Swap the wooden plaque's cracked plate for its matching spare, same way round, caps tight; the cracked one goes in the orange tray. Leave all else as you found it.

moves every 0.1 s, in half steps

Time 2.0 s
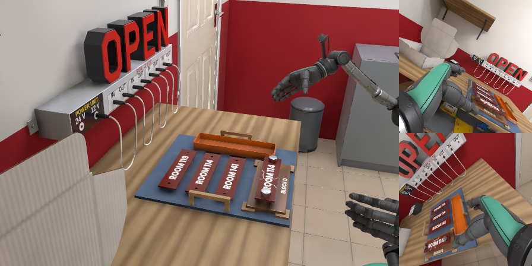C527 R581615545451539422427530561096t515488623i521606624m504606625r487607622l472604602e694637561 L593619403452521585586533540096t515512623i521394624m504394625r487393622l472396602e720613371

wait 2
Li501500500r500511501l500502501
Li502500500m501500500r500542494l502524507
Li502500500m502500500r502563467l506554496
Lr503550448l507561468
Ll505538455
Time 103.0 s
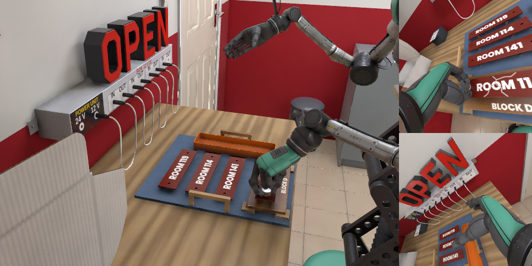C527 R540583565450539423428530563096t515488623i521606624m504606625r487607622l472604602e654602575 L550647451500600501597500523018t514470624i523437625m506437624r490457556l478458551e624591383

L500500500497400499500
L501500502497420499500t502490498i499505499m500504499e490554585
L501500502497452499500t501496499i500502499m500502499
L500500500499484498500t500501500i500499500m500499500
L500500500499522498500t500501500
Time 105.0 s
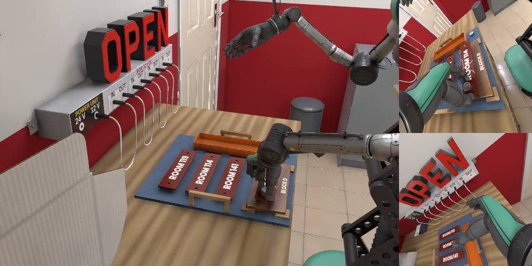C527 R539583565450539423428530563096t515488623i521606624m504606625r487607622l472604602e654602575 L551646450500600500490500400034t515477624i524429625m506429625r490460566l478461560e606569376

L500498504499612498500
L501500502500618500500
L501500502498618501500
L503500501497618499500e435504580
L500500500497618499500t500496500i500504500m500504500
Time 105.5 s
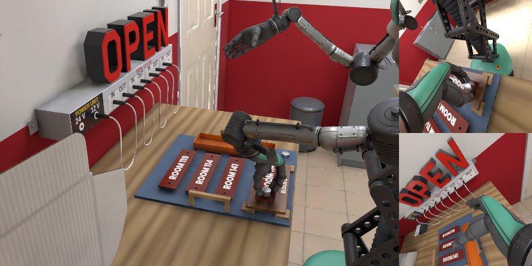C527 R539583565449539423428530563096t515488623i521606624m504606625r487607622l472604602e654602575 L551646451500600501410501457034t515477624i524429625m506429625r490460566l478461560e592576395

L499500498496618500500t500491500
L500500500497606502500t500496500i500505500m500504500
L500500500497588502500t500502500i500505500m500504500
L499500498498560501500i500505500m500504500
L499500498498530501500t500501500i500501500m500501500
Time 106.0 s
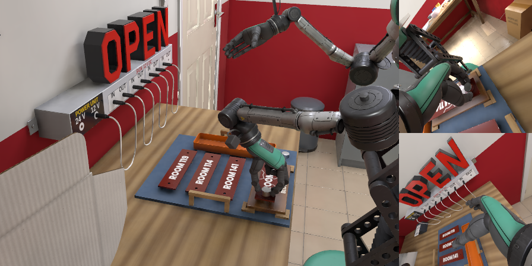C527 R539583565450539423428530563096t515488623i521606624m504606625r487607622l472604602e654603575 L551646451500600501404500529024t515475624i524436625m506436625r490460566l478461560e584575407

Lt500494500i500501500l501500499
Lt501489498i499503499m500502499r500500497l501500498
Lt501485496i499506498m500505498l501500497
Li499506498r500500497
L502500499500496500500t501487497i499507498m500505499r500500497l501500497
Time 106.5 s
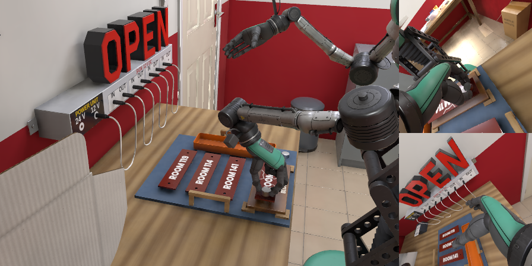C527 R539583565450539423428531563096t515488623i521606624m504606625r487607622l472604602e654603575 L550647451500600500405500531019t515470624i523436625m507437624r490460563l479461557e584575408

L502500499500474500500r500500497e502496492
L502500499500446500500r500500497l500500498
L502500499500416500500r500500497l500500498
L502500499500394500500
L502500499500384500500t503487496r500499498l500499498
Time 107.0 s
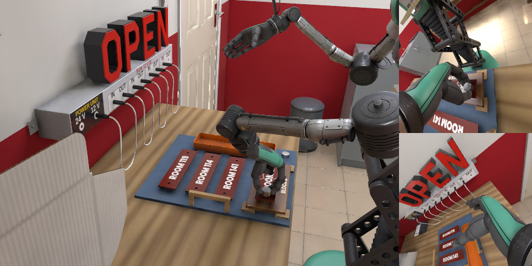C527 R539583565450539423428531563096t515488623i521606624m504606625r487607622l472604602e654602575 L550647451500600499405500468018t514471624i523437625m507438624r490460558l479461553e587576401

L502500499503382501500e549494422
L501498497503384501500
L501498497503382501500r499499499l500499499
L499498498501382502500
L499498498501386502500
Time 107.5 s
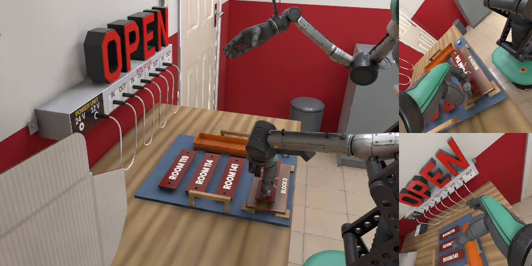C527 R539583565450539423428531562096t515488623i521606624m504606625r487607622l472604602e654602575 L550647451501600499478499402018t514470624i523437625m507438625r490459557l478459552e602572382

L499498498501398502500t504488497r500499499l500499499e544452444
L502498499501410502500
L500498500501418502500
L503498501504422502500
L503498501504426502500e529502486
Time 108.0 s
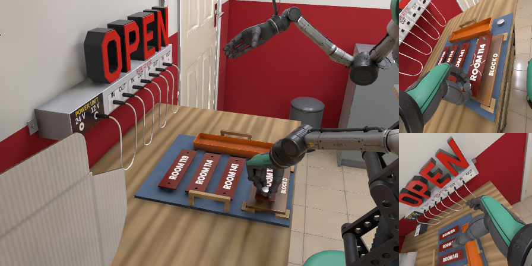C527 R539583565450539423428531563096t515488623i521606624m504606625r487607622l472604602e654602575 L551647450500600499552499415018t515470624i523436625m507438625r490458556l478458551e610563372

L504498502503428501500e535528493
L503498505500418500500e547562505
L502498503500406500500e551582519
L500498500500394500500
L498498501501388502500
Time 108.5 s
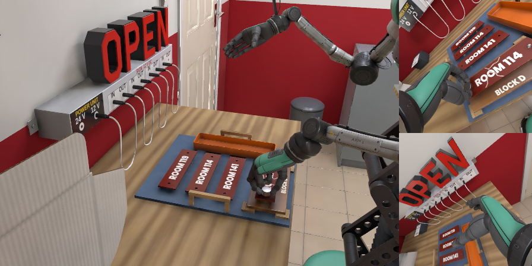C527 R539583565450539423428530563096t515488623i521606624m504606625r487607622l472604602e654602575 L551647451501600500597499477018t515470624i523437625m507438625r490458556l478458551e621578374

L499498503498384501500
L499498503498382501500
L499496503497392499500e500590607
L501498502497412499500
L501498502497444499500
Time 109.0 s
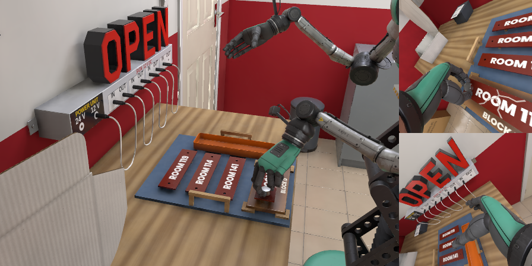C527 R539583565450539423428531563096t515488623i521606624m504606625r487607622l472604602e654602575 L550646451500600500579500561018t516470624i523437625m507438625r490458556l478458551e624601397

L501500502497474499500
Lm499505498r500499500
hold
L501498502500500500500
hold
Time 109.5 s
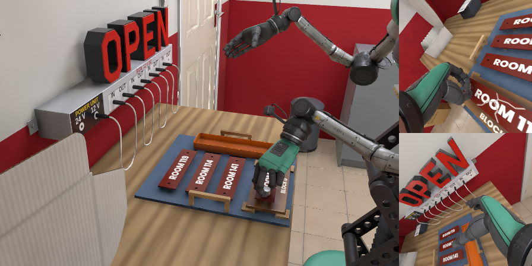C527 R539583565450539423428530563096t515488623i521606624m504606625r487607622l472604602e654602575 L550646451500600500575500566018t516470624i523436625m506438624r490457556l478458551e623603401

hold
L500500500
hold
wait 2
L500496500
L500494500t500488497m500504498
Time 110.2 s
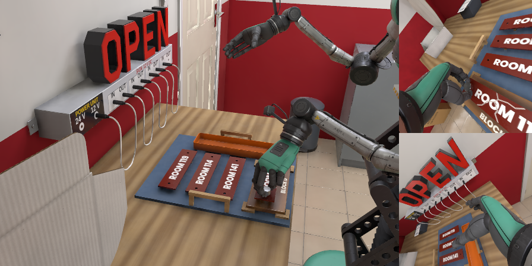C527 R539583565450539423428530563096t515488623i521606624m504606625r487607622l472604602e654602575 L550646451500600500575500566018t516470624i523436625m506438624r490457556l478458551e623603401

L500492500
L500494500
L500496500
hold
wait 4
L499488498
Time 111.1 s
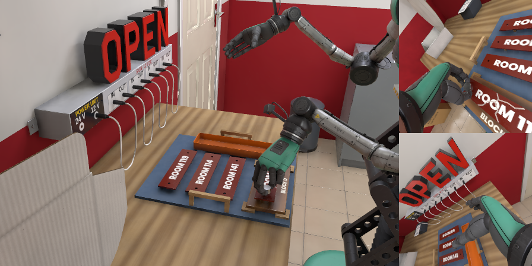C527 R539583565450539423428530563096t515488623i521606624m504606625r487607622l472604602e654602575 L550645451500600500575500566018t515470624i523437625m506438624r490457556l478458551e623603401

L499476494500502500500
L493472476500510500500
L489478453500520500500
L483488431500534500500
L479498417500544500500e521426397
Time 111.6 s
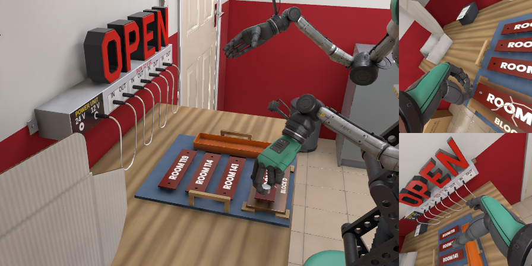C527 R539583565450539423428531563096t515488623i521606624m504606625r487607622l472604602e654602575 L548640442500600500584500555018t515470624i523437625m506438624r490457556l478458551e625598391

L479510413500550500500
L480520419500550500500
L486536441500542500500
L490550464500532500500
L496556481500518500500
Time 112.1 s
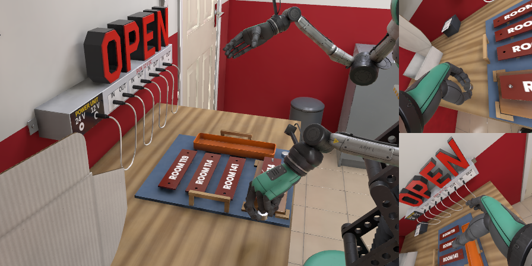C527 R539583565450539423428530563096t515488623i521606624m504606625r487607622l472604602e654602575 L544647425500600499598500519018t515470624i523437625m506438624r490457556l478458551e629580373

L497552490
L501544497
L501534497501500502500
L502524499
L500516500500500500500
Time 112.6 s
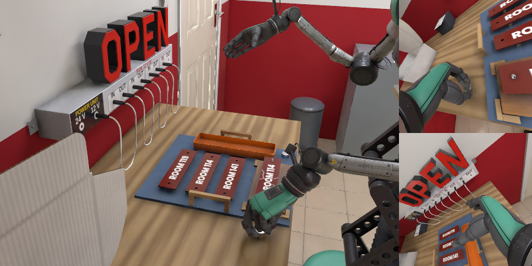C527 R539583565450539423428530563096t515488623i521606624m504606625r487607622l472604602e654602575 L544658424500600500599500516018t515470624i523437625m506438624r490457556l478458551e631583375

hold
L500500500500502500500t501491498i500505499m500503499
Lt501497500i500502500m500501500
L500500500500500500500t500501500i500499500m500499500
Lt500501500i499499500m500499500
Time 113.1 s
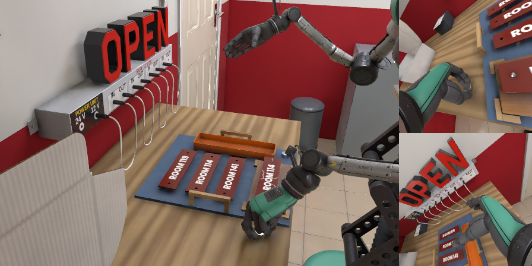C527 R539583565450539423428530563096t515488623i521606624m504606625r487607622l472604602e654602575 L544659424500600500599500515019t514471624i524436626m506437625r490457556l478458551e631584376

Lt500502500i499498500m500498500
Lt500502500i500498500m500498500
Lt500506500i500494500m500494500r500501501l500501501
Lt501509500i501492500m500492501r500502504
Lt501509500l501502505
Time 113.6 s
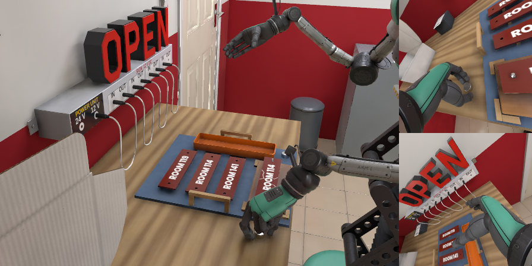C527 R539583565450539423428530563096t515488623i521606624m504606625r487607622l472604602e654602575 L544659424500600500599500516034t515478624i524428625m506430625r490459559l478459552e631584376

L502502499t501507500i500496500r500501507l501501504
Li500497500m501498500
Lt500501500i500498500r500500504l501501503
Lt500499500r500500502
Lr500500502l500500504
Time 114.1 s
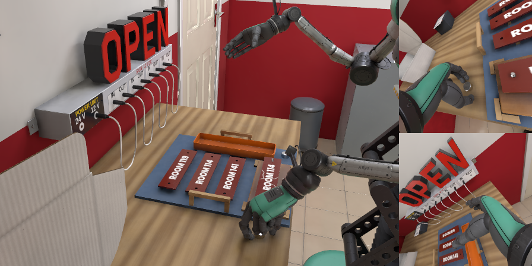C527 R539583565450539423428530563096t515488623i521606624m504606625r487607622l472604602e654602575 L544659424500600500599500516041t515482624i524426625m506427625r490460565l479461558e631584376

Lt500492499i500503499m500503499r499500500l500500501
L500492500t500494500i500502500m500501500r500500499
L500476500t500503500i500495500m500495500r500500499l501500500
L498454501500502500500t500514501i500487501m500486501r500500501l500500501
L500438500500506500500t500516500i500486500m500485500
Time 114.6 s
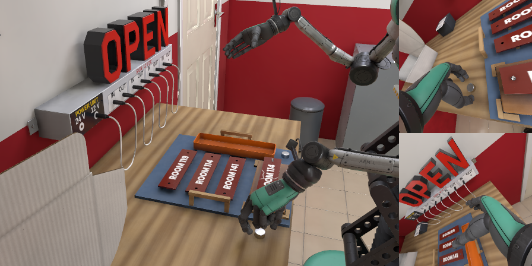C527 R539583565450539423428530563096t515488623i521606624m504606625r487607622l472604602e654602575 L544653424500600500599500515053t515486625i524418626m507419626r490460566l479461559e630581374

L505428516500512500500t500511500e484450472
L511426542500518500500
L518444570500524500500
L524474592500528500500
L529500604500528500500
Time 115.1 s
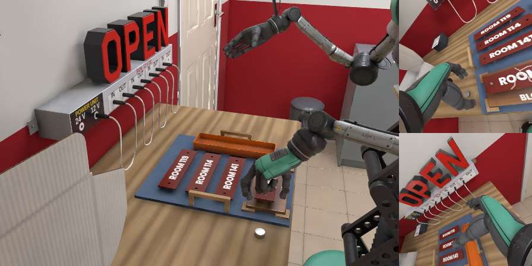C527 R539583565450539423428530563096t515488623i521606624m504606625r487607622l472604602e654603575 L548640439500600500600500496067t515494624i524412625m507412625r490460566l478461559e626577372

L529508604502526499500
L527508598502524499500
L526506587500522500500
L522506577500518500500
L519504568500514500500
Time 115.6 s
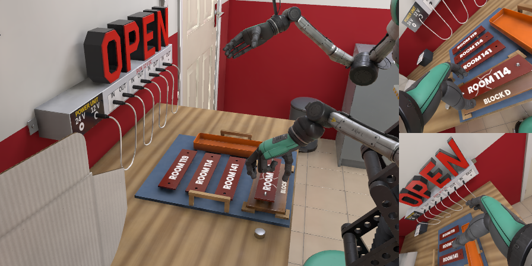C527 R539583565450539423428530563096t515488623i521606624m504606625r487607622l472604602e654603575 L554642462500600499597500477067t515494624i524412625m507412625r490460566l478461559e624590383

L517504557500510500500
L513504546500506500500
L511504535502504499500
L508502525
L505500516
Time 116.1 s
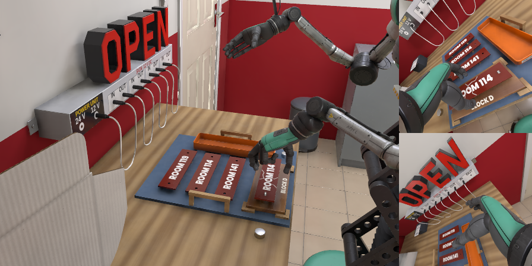C527 R539583565450539423428530563096t515488623i521606624m504606625r487607622l472604602e654603575 L557643472501600500596499473067t515494624i524412625m507412625r490460566l478461559e622596390

L501500506
hold
hold
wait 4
L500510500499500503500
L497520499500500504500t500497500i500503500m500503500
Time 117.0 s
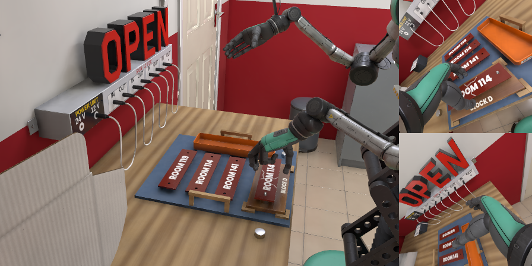C527 R539583565450539423428530563096t515488623i521606624m504606625r487607622l472604602e654603575 L557644472499600500596500473067t515494624i524412625m507412625r490460566l478461559e622597391

L498528501500500504500t500495500m500502500e506500499
L500528500500500504500t500491500i500505500m500504500r500500497l501499498
L500524500t500498500i500501500m500501500r501500500l501500500
L500518500t500502500r500500501
Ll500500501
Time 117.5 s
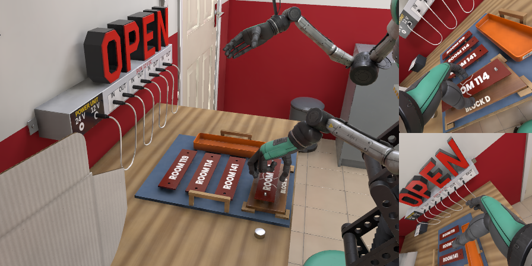C527 R539583565450539423428530563096t515488623i521606624m504606625r487607622l472604602e654602575 L556650472497600500596503473059t515490624i524416625m507415625r490460566l479461559e624597391

hold
L500500500
Lt500495500i500505500m500505500
hold
Lt500495500i500505500m500505500
Lt500496500i500505500m500505500
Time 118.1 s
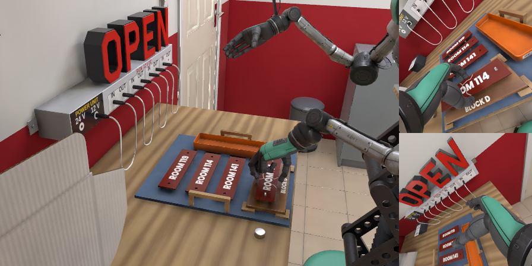C527 R539583565450539423428530563096t515488623i521606624m504606625r487607622l472604602e654602575 L556650472497600500596503473051t515486624i524421625m506420625r490460566l479461559e624597391

Lt500496500i500505500m500505500
Lt500498500i500501500m500501500r500500499
Lt500493499i500501500m500501499r500500497l500500498
Lt500491499i499502500m500502499
Lt501490499i499504500m500504499r500500497l501500497
Li500506499m500505499r500500497
Lt501492499r500500497l501499498
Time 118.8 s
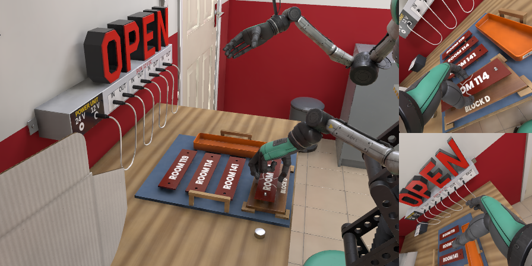C527 R539583565450539423428530563096t515488623i521606624m504606625r487607622l472604602e654602575 L556650472497600500596503473048t515485624i524422625m507421625r490460562l479461556e624597391

Lr500500497l501499498
hold
L500496500i499504500r500499497l500500498
L500494500
L498490501r500499497l500500498
L498488501
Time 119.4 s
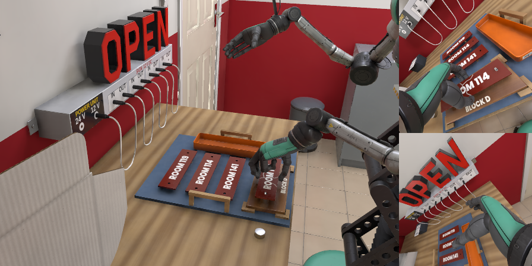C527 R539583565450539423428530563096t515488623i521606624m504606625r487607622l472604602e654602575 L556649472497600500596503473048t515485624i524422625m507422625r490459558l479460553e624597391

L500488500
L499488498r500499499l500499499
L499486498
L500478500
L501476502
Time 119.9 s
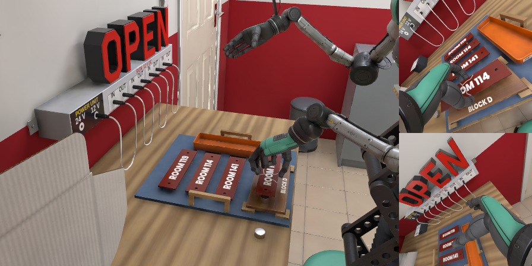C527 R539583565450539423428530563096t515488623i521606624m504606625r487607622l472604602e654602575 L556646472497600500596503473048t515485624i524422625m507422625r490458556l478459551e623597391

L500478500
L500484500
hold
hold
hold
hold
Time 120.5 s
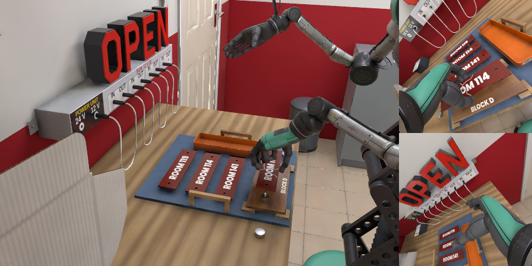C527 R539583565450539423428530563096t515488623i521606624m504606625r487607622l472604602e654602575 L556643472497600500596503473048t515485624i524422625m507422625r490458556l478459551e622596390

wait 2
L495500512500506500500
L492500526500514500500
L485498541500524500500
L480496553500534500500
L479498559500544500500
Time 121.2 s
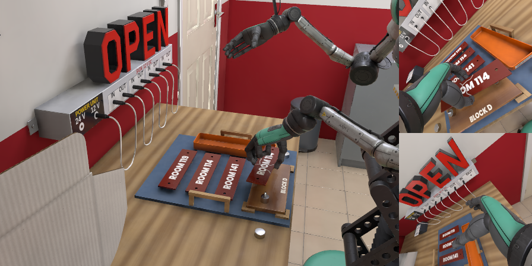C527 R539583565450539423428530563096t515488623i521606624m504606625r487607622l472604602e654602575 L553643480497600500591502458048t515485624i524422625m507422625r490458556l478459551e618597394

L479498559502550499500
L481498555502552499500
L482496552500552500500
L481498551501552502500
L481498551503552501500
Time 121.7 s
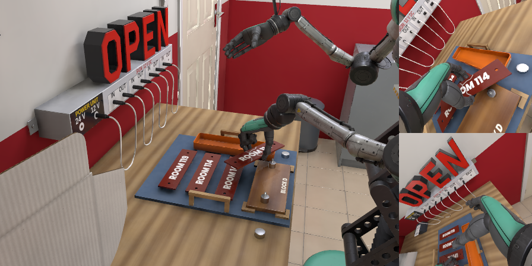C527 R539583565450539423428530563096t515488623i521606624m504606625r487607622l472604602e654602575 L548643494498600501563502423048t515485624i524422625m507422625r490458556l478459551e605594401

L482498548502552499500
L483498547500552500500
L483498550500552500500
L483500550500552500500
L482498552500552500500
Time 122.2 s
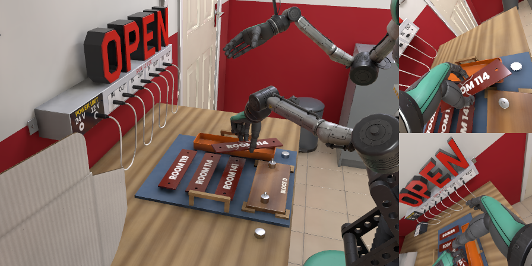C527 R539583565449539423428530563096t515488623i521606624m504606625r487607622l472604602e654602575 L544643507500600502522502403048t515485624i524422625m507422625r490458556l478459551e593590412

L481498555500552500500
L481498555500550500500
L480498553500544500500
L484498549501534502500
L488498539501526502500
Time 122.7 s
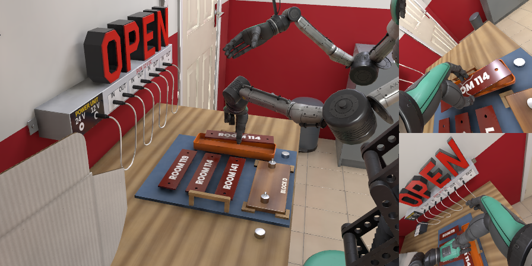C527 R539583565449539423428531563096t515488623i521606624m504606625r487607622l472604602e654602575 L539643520501600502482502402048t515485624i524422625m507422625r490458556l478459551e585586434

L491498528500516500500
L492498518500510500500
L496498509
hold
hold
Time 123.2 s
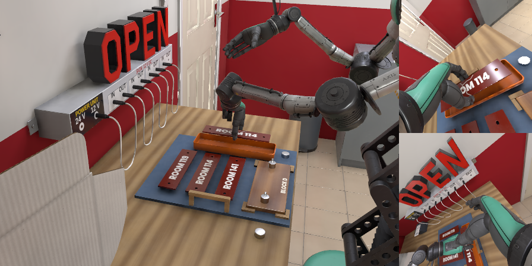C527 R539583565450539423428530563096t515488623i521606624m504606625r487607622l472604602e654602575 L537642525501600502474503404048t515485624i524422625m507422625r490458556l478459551e584583441

hold
hold
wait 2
L502508499502500508500
L503514498505500516500
L505518497505500520500
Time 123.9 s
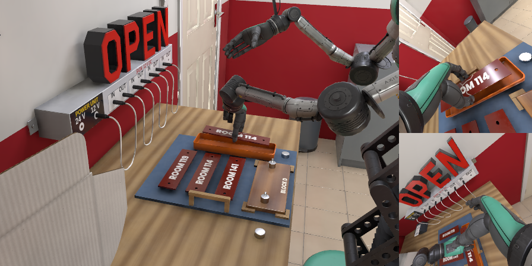C527 R539583565450539423428531563096t515488623i521606624m504606625r487607622l472604602e654602575 L537644525494600504474503404048t515485624i524422625m507422625r490458556l478459551e585585439

L505516497506500522500
L505516497507502524500
L505514497507502524500
L503514498505500520500
L501514497505500516500
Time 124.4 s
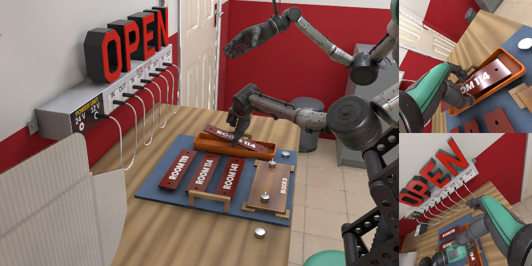C527 R539583565450539423428530563096t515488623i521606624m504606625r487607622l472604602e654602575 L538648524475597509473502404048t515485624i524422625m507422625r490458556l478459551e588589431

L502510499t499491499i500505499m499504500r499499499
Lt499493500i500503500m499503500
Lt500498500i500501500m500501500r501500500
Lt501500500i500499500m501500499r501501500
Lt501501500i500499500m501499500
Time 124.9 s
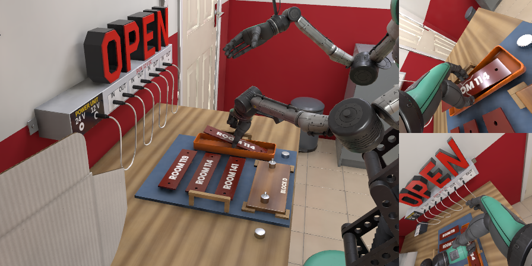C527 R539583565450539423428530563096t515488623i521606624m504606625r487607622l472604602e654602575 L538649524473596510472502404050t515486624i524421625m507421625r491458556l478459551e589590430

Lt501502500i500498500m500498500
Lt500502500i500497500m500497500
Lt500502500
Lr500501502l500501501
Lt500502500i500498500m500497500
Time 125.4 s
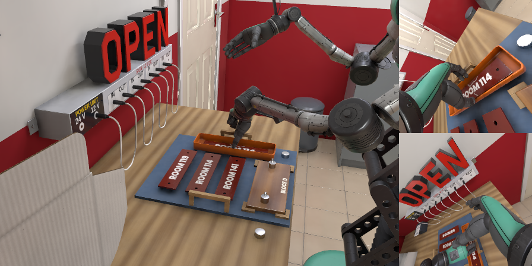C527 R539583565450539423428530563096t515488623i521606624m504606625r487607622l472604602e654602575 L538649524473596510472502404055t515488625i524418625m507419625r491459557l478459552e589590430

Lt500503500i500497500m500496500r499501503l501502503
Lt500502500i500498500m499495500r499501506l501501505
Ll500501504
L501498502m499496501r500500504
L501488502m500496501r500499503l500500502
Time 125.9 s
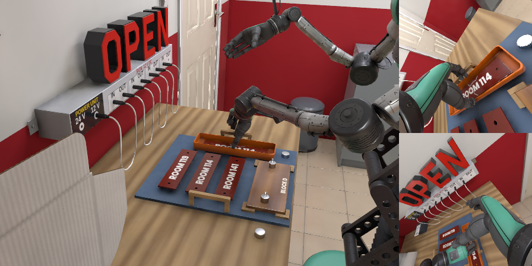C527 R539583565450539423428530563096t515488623i521606624m504606625r487607622l472604602e654602575 L538649524473596510472502404060t515491625i524416625m506416625r490460564l478461557e589590430

L499476498500496500500r500500502
L490464487499484498500r500500502l501500502
L481460476500470496500m500501500
L469472460499452491500m500502500l500500501
L460488447498440489500t500503500i500497500m500499500l500500501
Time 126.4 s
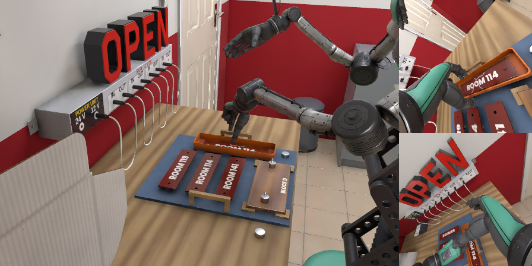C527 R539583565450539423428530563096t515488623i521606624m504606625r487607622l472604602e654602575 L533642518476597503498502400061t515491625i524416625m506414626r490460566l479461559e589589425

L457500442499432487500e507502468
L459500445502430487500
L460502447504428486500
L462502451505430488500
L462502451506430490500
